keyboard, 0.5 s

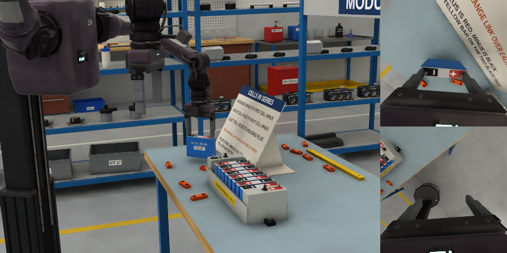R -97 221 1112, 0 100 0, -23 0 -97, 110. L 23 521 1967, 0 100 1, 87 0 -48, 95. Base. Camera 638, -1 24 97, 100 3 0

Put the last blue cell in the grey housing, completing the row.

R> a1 L> d21 r107 s62 q7 x10
